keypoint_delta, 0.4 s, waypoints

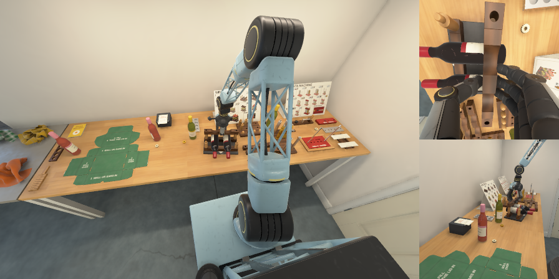R 89 783 710, -1 100 7, 2 -7 100, 22, tips 0 -23 175, 30 22 177, 0 22 177, -30 22 177. Base. Camera 921, 0 78 62, 100 0 0

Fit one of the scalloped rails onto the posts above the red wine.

R500505500500500514499502485t500525490i500486495m500486495r500486495
